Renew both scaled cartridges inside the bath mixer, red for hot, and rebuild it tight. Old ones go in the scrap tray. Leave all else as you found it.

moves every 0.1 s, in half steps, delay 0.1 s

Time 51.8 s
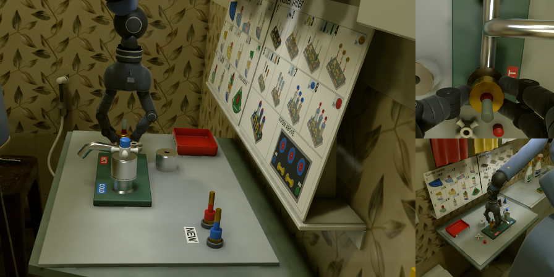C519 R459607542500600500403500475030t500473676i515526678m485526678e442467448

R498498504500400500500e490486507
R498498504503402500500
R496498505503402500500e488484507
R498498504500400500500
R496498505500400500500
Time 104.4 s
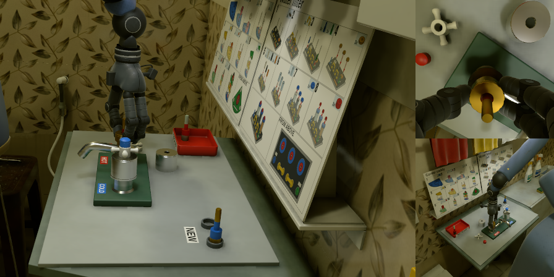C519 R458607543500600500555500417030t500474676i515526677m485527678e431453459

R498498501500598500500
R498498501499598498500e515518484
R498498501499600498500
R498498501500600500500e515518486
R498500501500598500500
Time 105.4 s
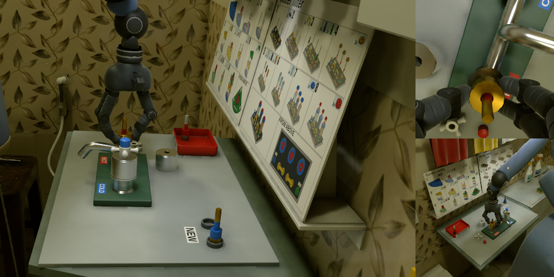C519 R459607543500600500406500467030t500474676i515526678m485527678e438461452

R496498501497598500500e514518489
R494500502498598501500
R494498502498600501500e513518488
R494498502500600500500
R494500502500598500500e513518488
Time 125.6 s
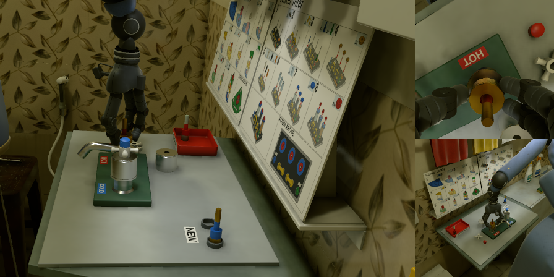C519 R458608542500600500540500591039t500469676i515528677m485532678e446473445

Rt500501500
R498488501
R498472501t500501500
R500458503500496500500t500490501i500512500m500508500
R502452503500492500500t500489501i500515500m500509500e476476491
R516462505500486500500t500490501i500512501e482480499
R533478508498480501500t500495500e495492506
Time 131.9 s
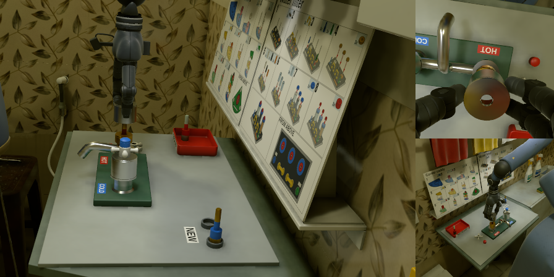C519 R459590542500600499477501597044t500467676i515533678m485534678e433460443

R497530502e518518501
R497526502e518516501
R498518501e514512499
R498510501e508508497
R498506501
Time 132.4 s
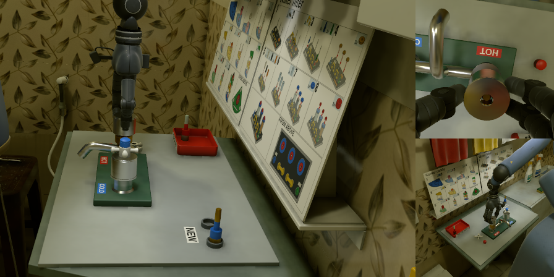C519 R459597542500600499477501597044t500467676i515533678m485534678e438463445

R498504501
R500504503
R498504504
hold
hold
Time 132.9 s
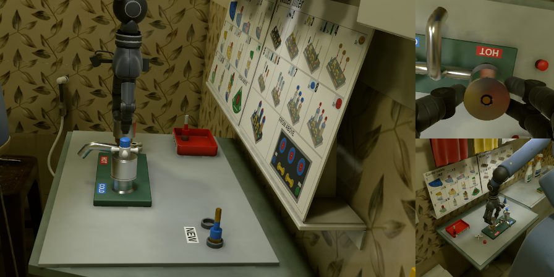C519 R459599542500600499477501597044t500467676i515533678m485534678e439464445

R498498501
hold
R498500501
R498510501
R497520502
R497528502
R500528503
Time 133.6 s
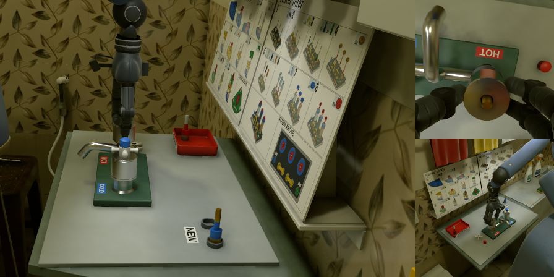C519 R458602542500600499477501597044t500467676i515533678m485534678e440466445

R500522503
R497512502e506506501
R497504502e502502499
Re502502496
R500498503
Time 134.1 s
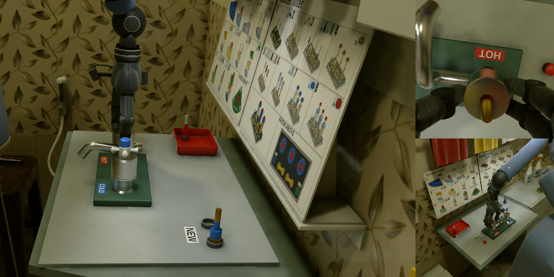C519 R458607542500600499477501597044t500467676i515533678m485534678e443469447

hold
Rt500511497i500492498m500491498
Rt500504499i500497499m500497499
Rt500499500i500501500m500501500
Rt500498500i500502500m500502500
Rt500497500i500503500m500503500
Rt500496500i500504500m500504500
hold
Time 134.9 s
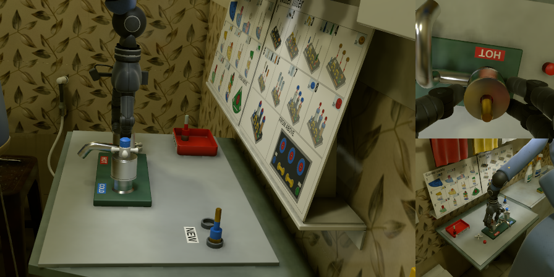C519 R459607542500600500477501597050t500464676i515536678m485536678e443469447

Rt500497500
Rt500498500
hold
R498494501
R498482501
R498466504t500504500i500496500m500496500
R498446507t500502500i500499500m500498500e472474489
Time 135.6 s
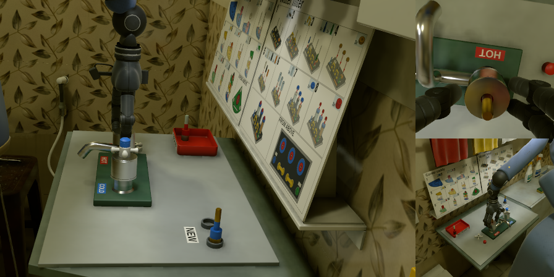C519 R459605542500600500477500597056t500460676i515538678m485539678e442468446

R500432510500502500500t500507499i500495499m500494499e466468491
R501436522500504500500t500501500i500499500m500499500e472472503
R502448536500504500500t500506499i500495500m500495499e487478520
R505466554498504501500t500499501i500500501m500500501e503488540
R506486565498506501500e516498555
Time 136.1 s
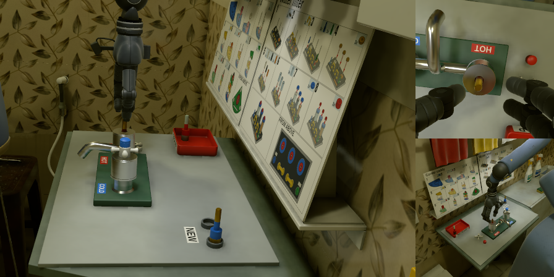C519 R459591546500600500479500598047t500465676i515535677m485535678e435461447

R507512577500506500500e530510567
R505532581500506500500e540520575
R505554574500506500500e549534573
R505572564502506499500e553546565
R503582548502506499500e552552553
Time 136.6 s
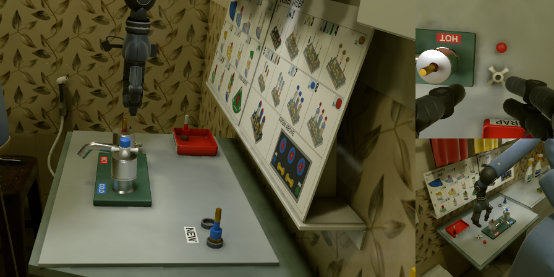C519 R461596565499600499484501599048t500464677i515535678m485535679e443463466

R501584532502506499500e548554541
R499568516
R498546504502502499500
R496522501
hold
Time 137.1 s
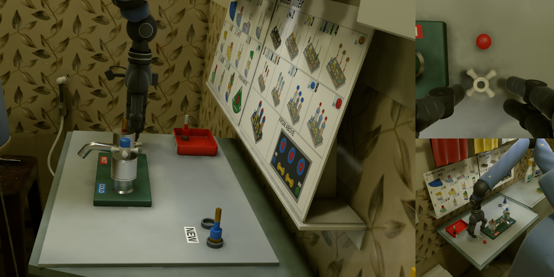C519 R462614572499600500489500599048t500464677i515535678m485535679e454475476

hold
hold
R500510503
R500522503
R500530503
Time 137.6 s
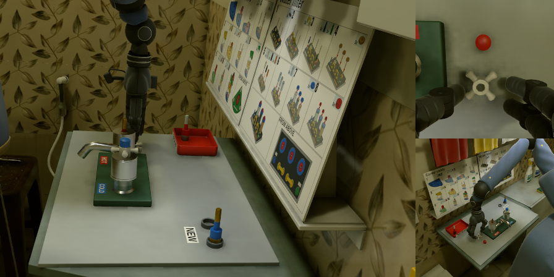C519 R461616572500600500489500599048t500464677i515535678m485535679e455476476

R498530501t500505500i500496500m500495500
R498524501t500503499i500498499m500497499e509512508
R498516501t500507498i500494499m500494498e505508506
Rt500502500i500499500m500498500
Rt500506499i500496499m500495499
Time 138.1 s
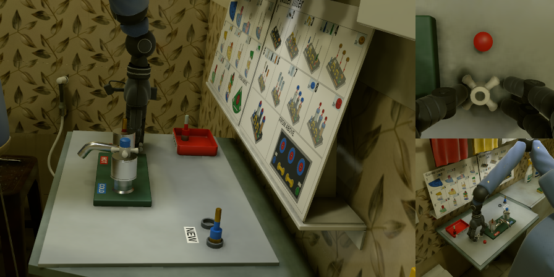C519 R462623572500600500489500599040t500468676i515532678m485531678e458480479

R498498501t500501501i500498501m500499501
Rt500503501i500496501m500496501
Rt500498501i500497501m500496501
Ri500495500m500495500
Ri500499500m500494500
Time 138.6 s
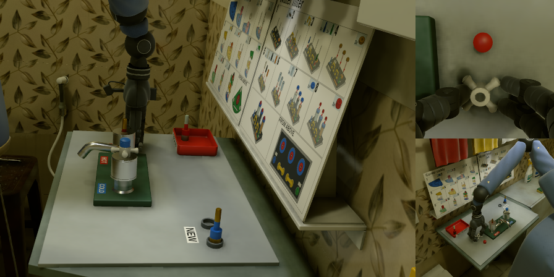C519 R462623572500600500489500599034t500471677i515528678m485527679e458480478

Rt500502499i500499499m500498499
Rt500508498i500497499m500496499
Rt500513496i500492497m500492497
Rt500515496i500489497m500489497
Rm500489496
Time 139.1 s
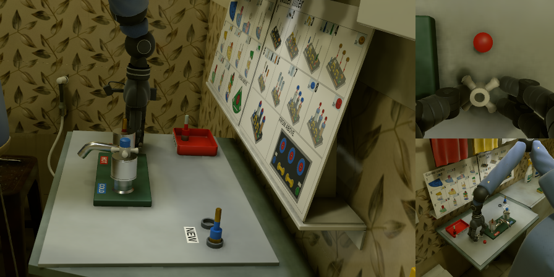C519 R462624572500600500489500599030t500472676i515526678m485525678e458480478

Ri500489497
hold
hold
R500486503
R500472503500498500500
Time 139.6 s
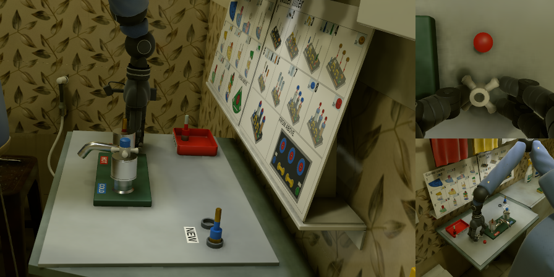C519 R462623572500600500489500599030t500473676i515526678m485525678e457480478

R498458501500488500500
R496450498500476500500
R497444492500470500500e469458485
R498440487500466500500e463454480
R497438480500464500500
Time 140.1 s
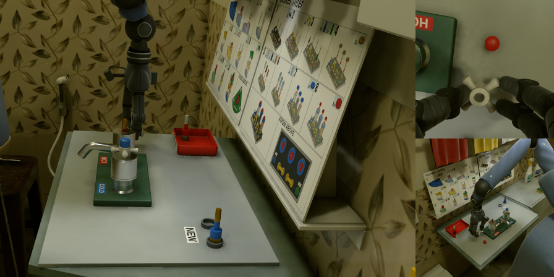C519 R461611570500600500471500596030t500473676i515526678m485525678e452473475

R497442472500464500500
R497446465500464500500
R496452461498464501500
R497456455498464501500
R499460451498464501500e459470455
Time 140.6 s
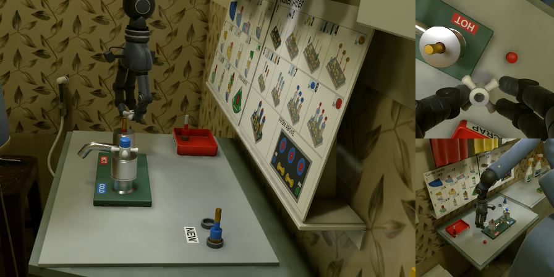C519 R461597561500600500441500581030t500473676i515526678m485525678e442462465

R497468450500466500500e461474454
R496474451499468498500
R497482460500476500500
R498492474498484501500
R499498488498492501500
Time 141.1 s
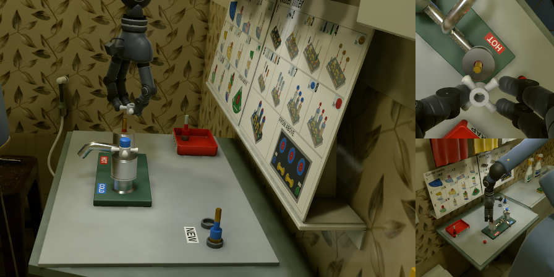C519 R460591549500600501421500562030t500473676i515526678m485525678e433456453

hold
R497498502
hold
R497498500
R492498493
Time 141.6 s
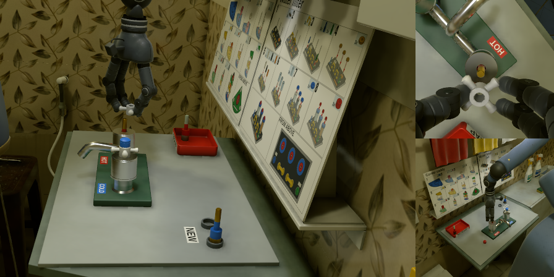C519 R460591547500600500420500560030t500473676i515526678m485525678e432456451

R488498487
R484498485
R485498486
R490500493
R496502498
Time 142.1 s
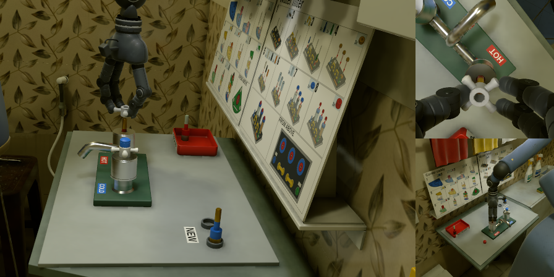C519 R457591544500600500420500560030t500473676i515526678m485525678e431456448

R498504501
R498504501
R498504501
R498504501
R497506502e502500503
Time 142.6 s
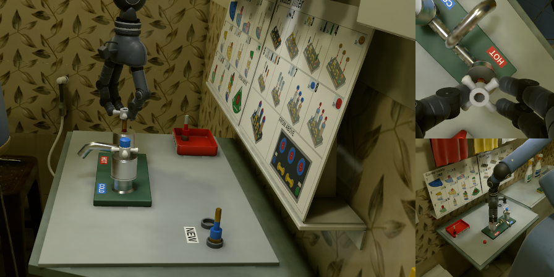C519 R457592543500600500420500560030t500473676i515526678m485525678e431457447

R497506502
hold
hold
hold
R500508503
R500520503
